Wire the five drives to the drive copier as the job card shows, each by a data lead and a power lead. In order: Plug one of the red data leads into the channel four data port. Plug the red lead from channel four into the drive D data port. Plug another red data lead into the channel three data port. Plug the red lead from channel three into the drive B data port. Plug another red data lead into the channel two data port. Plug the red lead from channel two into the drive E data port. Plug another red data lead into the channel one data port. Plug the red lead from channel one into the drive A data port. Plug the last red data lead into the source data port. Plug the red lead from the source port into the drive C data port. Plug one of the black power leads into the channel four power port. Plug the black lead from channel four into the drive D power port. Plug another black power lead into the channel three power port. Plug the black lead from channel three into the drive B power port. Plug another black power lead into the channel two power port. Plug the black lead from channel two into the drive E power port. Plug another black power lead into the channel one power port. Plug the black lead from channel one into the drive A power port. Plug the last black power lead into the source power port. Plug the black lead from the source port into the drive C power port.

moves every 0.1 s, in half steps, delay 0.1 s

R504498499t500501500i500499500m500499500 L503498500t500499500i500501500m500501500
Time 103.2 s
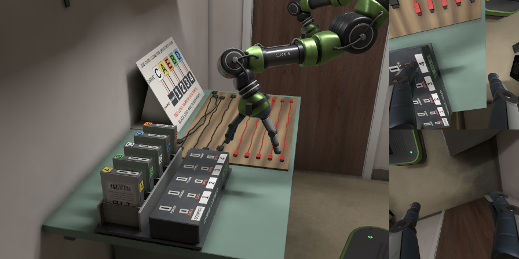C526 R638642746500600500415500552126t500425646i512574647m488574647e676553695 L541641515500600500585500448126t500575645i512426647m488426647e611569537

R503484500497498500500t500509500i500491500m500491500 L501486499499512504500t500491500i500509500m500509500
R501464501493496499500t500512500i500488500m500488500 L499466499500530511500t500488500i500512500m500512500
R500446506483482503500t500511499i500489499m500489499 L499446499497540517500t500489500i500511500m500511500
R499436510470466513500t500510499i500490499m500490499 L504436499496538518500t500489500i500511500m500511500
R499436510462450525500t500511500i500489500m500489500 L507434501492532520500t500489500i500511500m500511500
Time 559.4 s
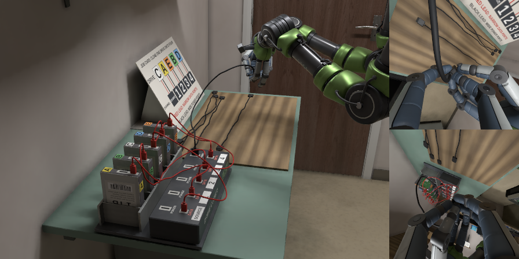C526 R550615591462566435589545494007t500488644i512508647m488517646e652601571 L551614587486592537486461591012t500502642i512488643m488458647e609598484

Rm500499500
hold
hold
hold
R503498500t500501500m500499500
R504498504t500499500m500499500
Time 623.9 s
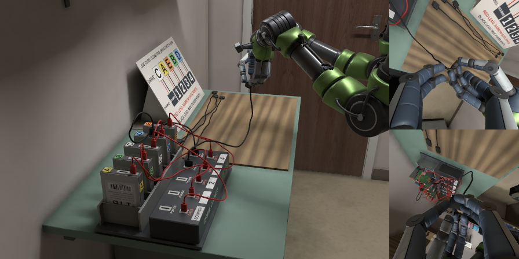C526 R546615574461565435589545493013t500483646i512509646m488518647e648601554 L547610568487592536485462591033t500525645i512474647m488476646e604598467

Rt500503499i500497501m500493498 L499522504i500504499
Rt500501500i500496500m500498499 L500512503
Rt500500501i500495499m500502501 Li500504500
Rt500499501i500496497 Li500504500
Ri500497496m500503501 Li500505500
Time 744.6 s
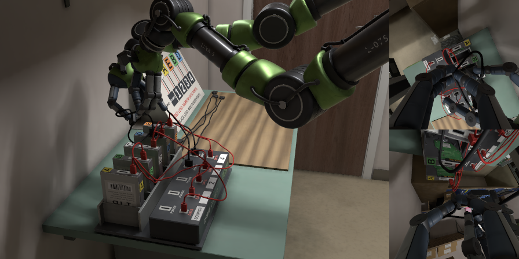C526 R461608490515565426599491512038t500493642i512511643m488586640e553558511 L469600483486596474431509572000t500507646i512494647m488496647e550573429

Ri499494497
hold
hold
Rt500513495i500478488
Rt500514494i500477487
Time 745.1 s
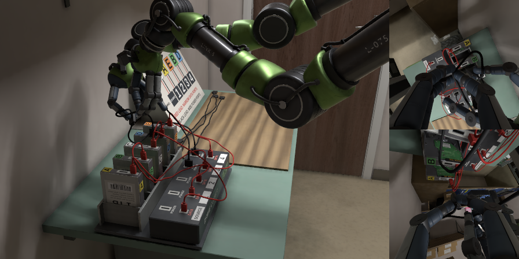C526 R461608490515565426599491512038t500493642i512511643m488586640e553558511 L469600483486596474431509572000t500507646i512494647m488496647e550573429

hold
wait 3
Ri499478488
hold
hold
Lt500490495i500508496m500505497
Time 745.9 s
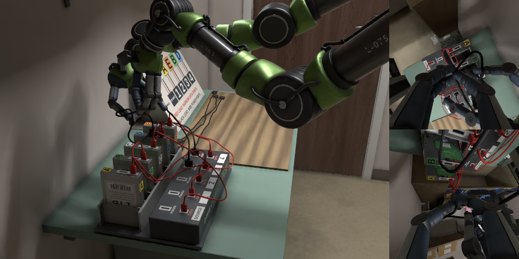C526 R461608490515565426599491512036t500495643i512510642m488586640e553558511 L469600483486596474431509572000t500507646i512494647m488496647e550573429

Lt500500498i500499499m500496499
Lt500511499i500489499m500487499
Lt500515500i500485500m500484500
Lt500514500i500486500m500486500
Lt500507500i500492500
Lt500502500i500497500m500497500
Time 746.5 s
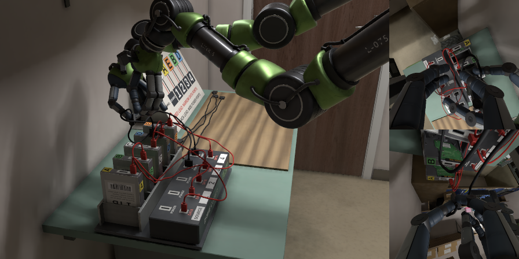C526 R461608490515565426599491512036t500495643i512510642m488586640e553558511 L469600483486596474431509572022t500520646i512482647m488482646e550573429

hold
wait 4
L503494497
L503488500
L504482501
L506478503
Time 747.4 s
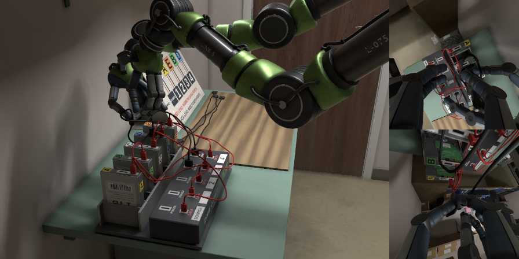C526 R461608490515565426599491512036t500495643i512510642m488586640e553558511 L470600483486596474431509572027t500522646i512479647m488479646e550573429

L507472504
L506462503
L507454501
L506448500
L504454499
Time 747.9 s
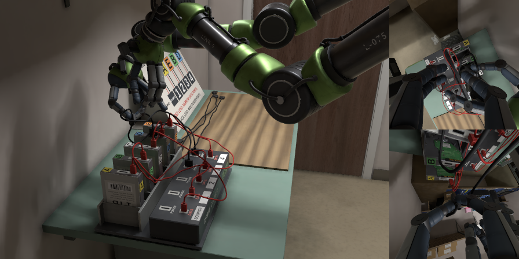C526 R461608490515565426599491512036t500495643i512510642m488586640e553558511 L470593484486596474431509572027t500522646i512479647m488479646e549571431

L504470499
hold
L503494497
hold
hold
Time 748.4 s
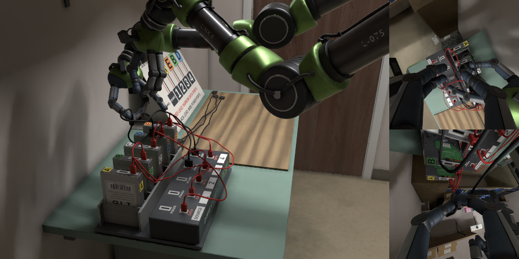C526 R461608490515565426599491512036t500495643i512510642m488586640e553558511 L471588484486596474431509572027t500522646i512479647m488479646e548570432

L496518487510516498500
L488538478518530496500
L481554465531538494500
L481554459542534494500
L482548455552524492500
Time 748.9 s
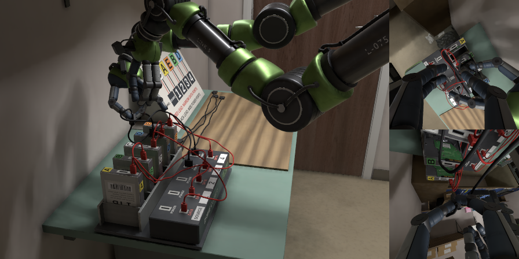C526 R461608491515565426599491512036t500495643i512510642m488586640e553558511 L469594481486598487443503582027t500522646i512479647m488479646e549574426

R504498496503500500500 L485540452556516491500
R506498494511492506500 L489532451559508491500
R507500490523482511500 L492526451559504491500
R507502487530474515500 L495520451561498492500
R507504484533472518500 L496516449561492492500
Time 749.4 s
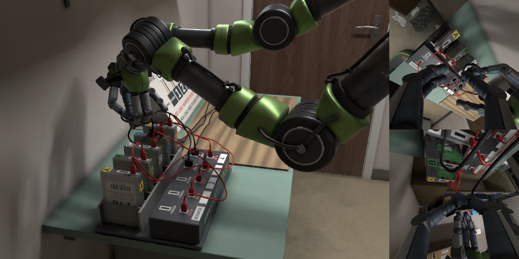C526 R461608490517571432598493517036t500495643i512510642m488586640e553558510 L466602473492596527450473582027t500522646i512479647m488479646e551584409

R505504483534472519500 L499516449559488491500
R507504484534472519500 L499516449559486491500
R507504484536472518500 L501514450558482489500
R507506484536470518500 L501512453554480491500
R505506486536470518500 L501508467538484492500
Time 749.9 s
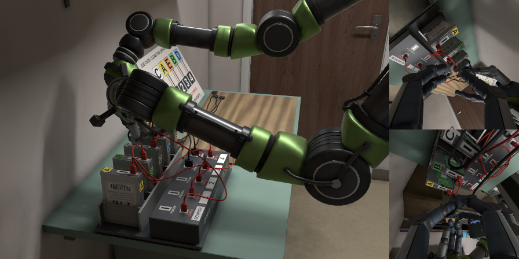C526 R461610487518587454594499535036t500495643i512510642m488586640e554561504 L465605464494578562441447560027t500522646i512479647m488479646e559591396

R505506486534470519500 L501504482
R507506487534472519500
R507506487534472519500
R508506486534472519500
R508506486533472518500
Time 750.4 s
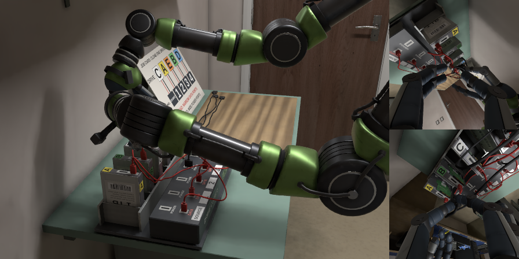C526 R462612485512597481585500553036t500495643i512510642m488586640e556565498 L465606461492569571436441550027t500522646i512479647m488479646e564593392

R506504489524480512500
hold
hold
hold
hold
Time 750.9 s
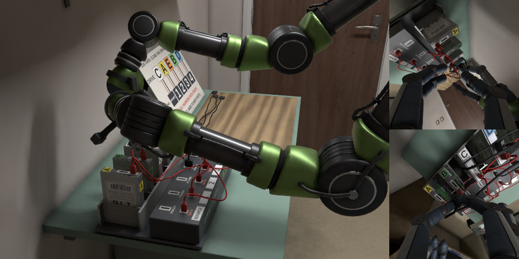C526 R462613484507600494578498562036t500495643i512510642m488586640e558568494 L465606461492569571436441550027t500522646i512479647m488479646e564593392

R504498501
L504498501
L506498503
L504498504
hold
hold
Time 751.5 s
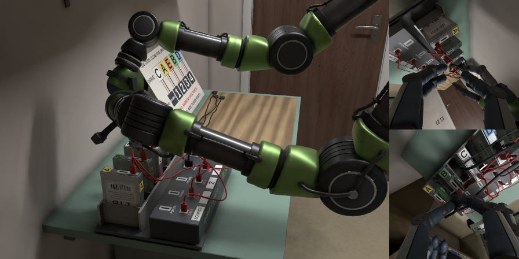C526 R462613484507600494578498562036t500495643i512510642m488586640e558568493 L465606461492569571436441550027t500522646i512479647m488479646e564593392

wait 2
R503496500
Re494506500 L503496500e493510502
Re492514500 Le492520503
Re492524500 Le489530503
Re489528500 Le486536503
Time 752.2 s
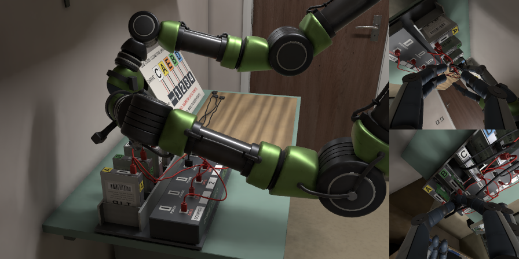C526 R462613484507600494578498562036t500495643i512510642m488586640e558570494 L465606461492569571436441550027t500522646i512479647m488479646e563595392

Re489532500 Le486540503
Re487534502 Le485544504
Re486534500 Le483542503
Re487532502 Le483540503
Re487526502 L503498500e485534504
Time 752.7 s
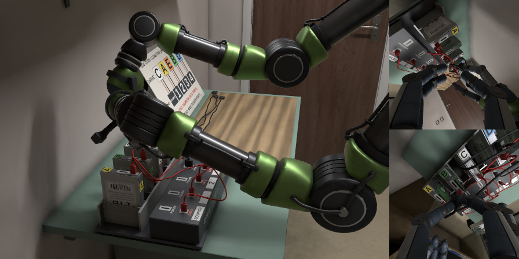C526 R462613484507600494578498562036t500495643i512510642m488586640e557577494 L465606461492569571436441550027t500522646i512479647m488479646e561603393

R503500500e489520500 L503498500e486528503
Re492512500 L503500500e490520502
hold
hold
hold
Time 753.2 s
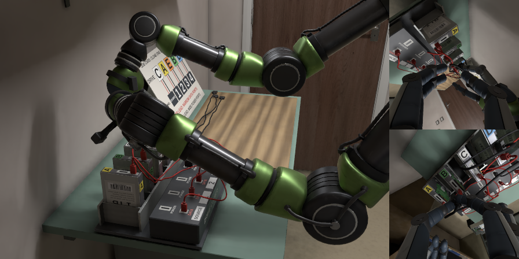C526 R462613484507600494578498562036t500495643i512510642m488586640e555582494 L465606461492570571436441550027t500522646i512479647m488479646e559609393

hold
Rm500487506
Rm500484506
Rm500483506
Rm500486503
Rm500487502
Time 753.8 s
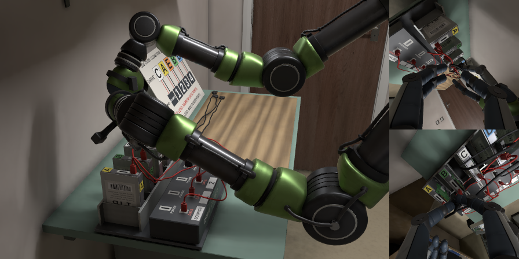C526 R462613484507600494578498562028t500495643i512510642m488570647e555582494 L465606461492569571436441550027t500522646i512479647m488479646e559609393

Rm500489501
Rm500490500
Rm500491499
hold
hold
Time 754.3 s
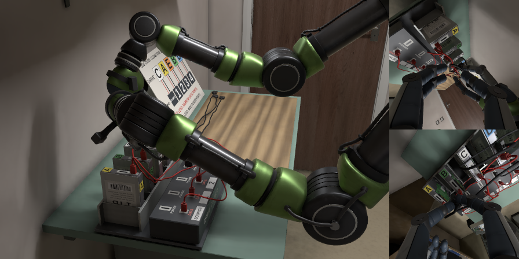C526 R462613484507600494578498562019t500495643i512510642m488552648e555582494 L465606461492569571436441550027t500522646i512479647m488479646e559609393

hold
hold
hold
R503498503
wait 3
R500512503498500493500
R499526504497498489500
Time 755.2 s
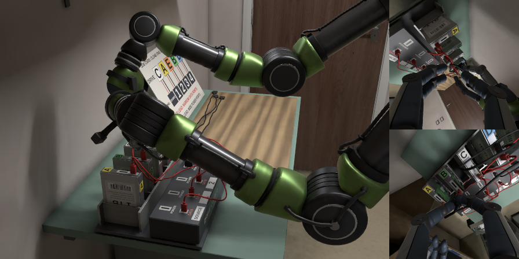C526 R462613484507600494578498562018t500495643i512510642m488551647e555582494 L465606461492570571436441550027t500522646i512479647m488479646e559609393

R496538504496498485500
R496542504496498482500
R494542506494500480500
R496540504496500482500
R499538504496500487500
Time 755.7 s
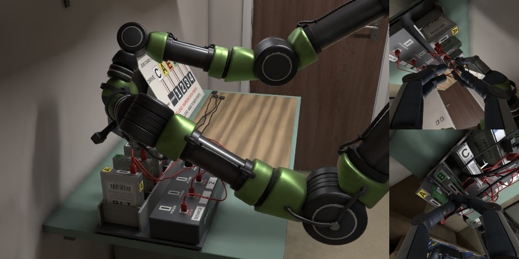C526 R461621485520598491577490563018t500495643i512510642m488551647e551576495 L465606461492570571436441550027t500522646i512479647m488479646e559609393

R501534501
R504524501
hold
hold
hold
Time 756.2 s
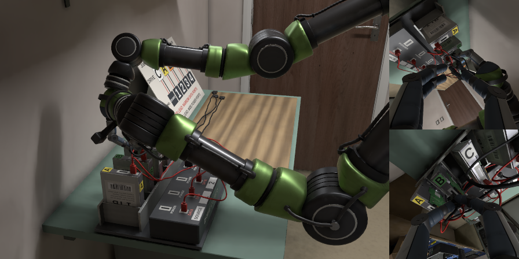C526 R461627485524597490577488563018t500495643i512510642m488551647e548571496 L465606461492570571436441550027t500522646i512479647m488479646e559609393

hold
R504502499
R504508499
R506512497
R506512497
R506510497
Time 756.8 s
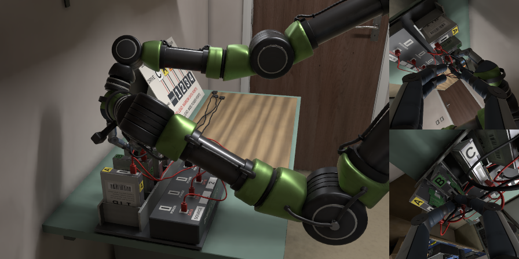C526 R461628485524597490577488563018t500495643i512510642m488551647e548571496 L465606461492570571436441550027t500522646i512479647m488479646e559609393

R504510499
hold
hold
hold
hold
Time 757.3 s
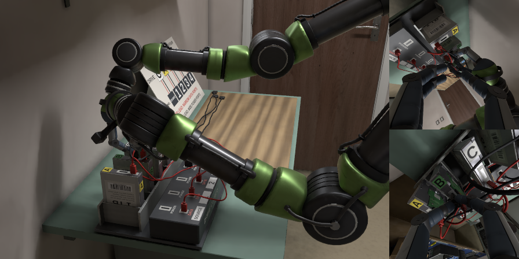C526 R461630485523597490577488563018t500495643i512510642m488551647e548571496 L465606461492570571436441550027t500522646i512479647m488479646e559609393

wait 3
L501498499
hold
hold
R503500500
R500500500
R499500501
R499500501
R499500501
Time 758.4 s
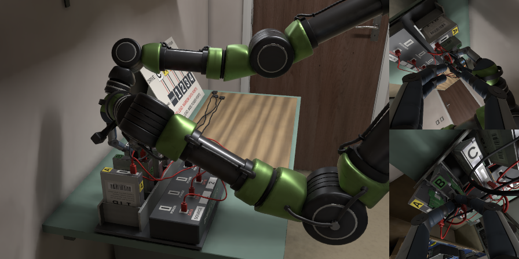C526 R461630485524597490577488563018t500495643i512510642m488551647e548571496 L465606461492570571436441550027t500522646i512479647m488479646e559609393

R499500501
hold
R500502500
R503504500
R503506500501500501500
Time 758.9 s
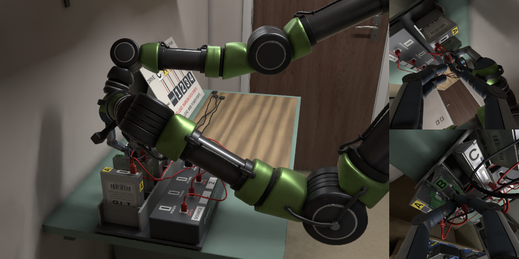C526 R460630485524597490577488563018t500495643i512510642m488551647e547569496 L465606461492570571436441550027t500522646i512479647m488479646e559609393

R507508498502500510500
R511510497506500520500
R517512497507500530500
R521514495509500531500
R518518496506500525500
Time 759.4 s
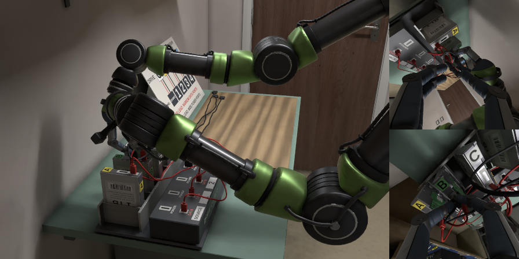C526 R460630485515599492578493563018t500495642i512510642m488551647e552577495 L465606461492570571436441550027t500522646i512479647m488479646e559609393

R515522496
R510524496
R507526498
R507530498498500493500m500499499
R507530498497500489500
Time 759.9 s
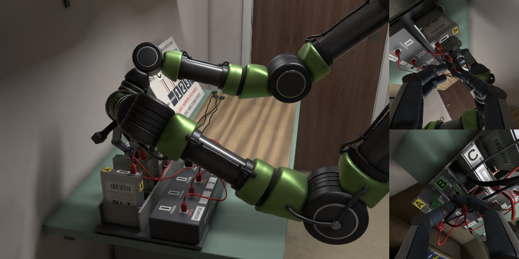C526 R461631485503600495578500562018t500495642i512510642m488551647e559586494 L465606461492570571436441550027t500522646i512479647m488479646e559609393

R507518498497500486500
R507518498494500483500
R507518498496500485500 L501500501
hold
R510518498
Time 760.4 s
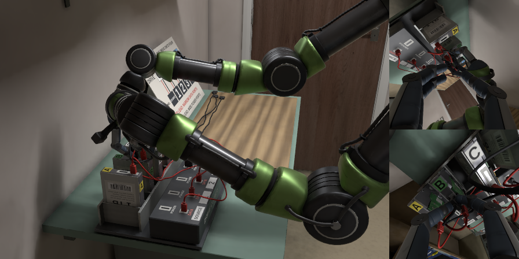C526 R461633485511599493578495562017t500495642i512510642m488549646e555582494 L465606461492570571436441550027t500522646i512479647m488479646e559609393

hold
hold
R510510498
R510504498
R510496498
R510490498
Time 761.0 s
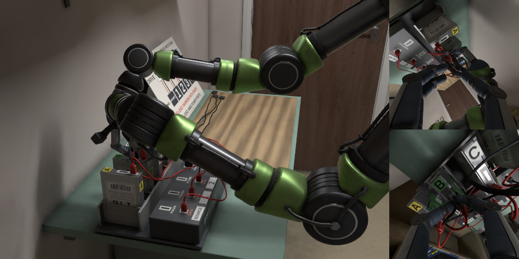C526 R461632485513599493578494562017t500495643i512510642m488549646e554581494 L465606461492570571436441550027t500522646i512479647m488479646e559609393

hold
R508492497
hold
hold
hold
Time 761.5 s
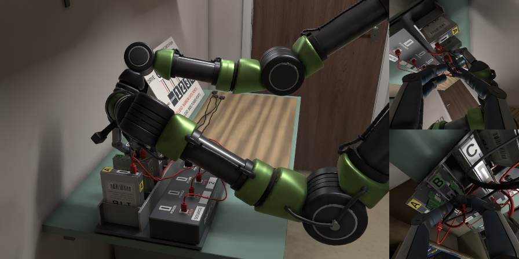C526 R462631484514599493578494562018t500495643i512510642m488549646e555582494 L465606461492570571436441550027t500522646i512479647m488479646e559609393

hold
hold
hold
R503496500
R503496500501500504500
R503496500503500508500
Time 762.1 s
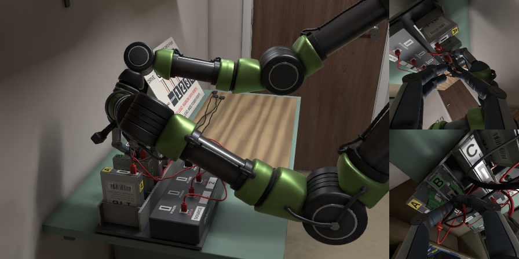C526 R462631484514599493578494562018t500495643i512510642m488549646e555581494 L465606461492570571436441550027t500522646i512479647m488479646e559609393

R501498501504500513500
R501498501503500514500
R501498501503500514500
R501498501504500513500
hold
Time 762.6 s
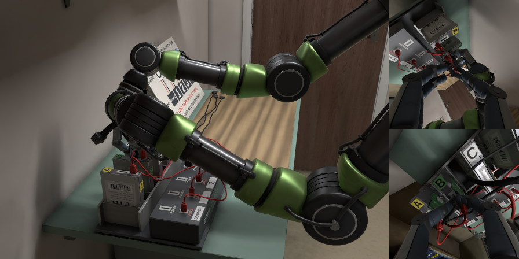C526 R461631485505600496578499562018t500495643i512510642m488549646e559586494 L465606461492570571436441550027t500522646i512479647m488479646e559609393

hold
R503498500500500503500
hold
hold
hold
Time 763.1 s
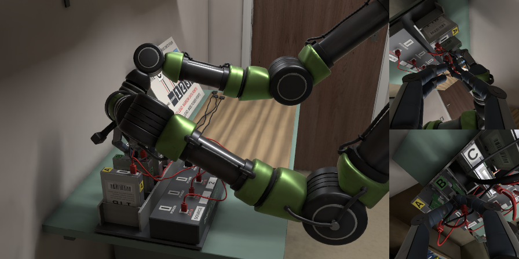C526 R461631485502600496578500562018t500495643i512510642m488550646e560588493 L465606461492570571436441550027t500522646i512479647m488479646e559609393

R501500501
R501500501500500503500
R501500501501500504500
R506500500503500508500
R507502498503500511500
R507504498503500514500
R507504498504500515500
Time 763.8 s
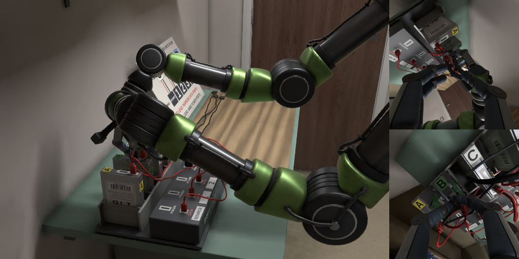C526 R461631485499600497578503562018t500495643i512510642m488550646e562590493 L465606461492570571436441550027t500522646i512479647m488479646e559609393

R507504498503500514500
hold
R506504500501500504500
hold
hold
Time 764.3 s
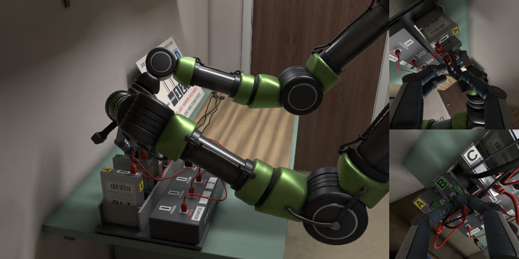C526 R462632485490600500578508562018t500495643i512510642m488550646e566594492 L465606461492570571436441550027t500522646i512479647m488479646e559609393

R503502500500500500500
hold
R503504500
R503508500
R503512500
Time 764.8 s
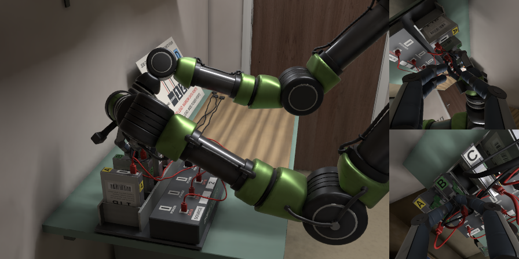C526 R462632485490599500578508563018t500495643i512510642m488550646e566594492 L465606461492570571436441550027t500522646i512479647m488479646e559609393

R503514500
R503514500
hold
hold
hold
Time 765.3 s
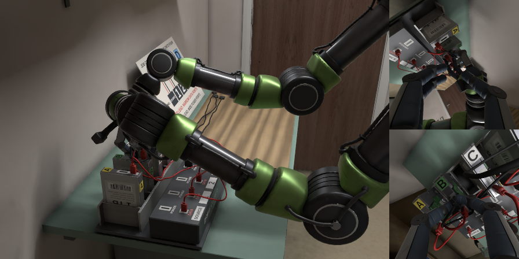C526 R462632485489599500578508562017t500495643i512510642m488550646e566594492 L465606461492569571436441550027t500522646i512479647m488479646e559609393

hold
R506508500
R506504500
R506502500
R506498500
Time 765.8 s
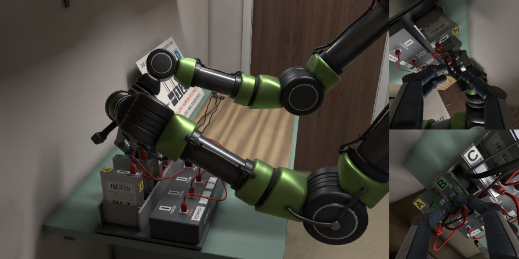C526 R462632485490599500578508563017t500495643i512510642m488550646e566594492 L465606461492570571436441550027t500522646i512479647m488479646e559609393

R506498500500500503500
R506498500502500507500
R506500500503500511500
R506502500503500514500
R504502499503500514500
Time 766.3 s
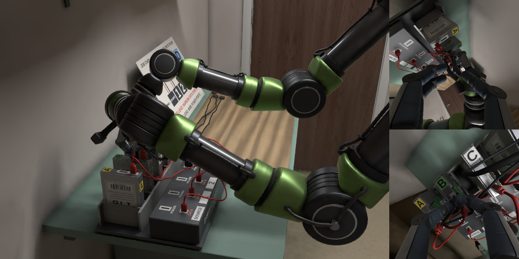C526 R462632485485599501577511563018t500495643i512510642m488550646e569597492 L465606461492570571436441550027t500522646i512479647m488479646e559609393

R504502499503500511500
R503502500503500508500
hold
hold
hold
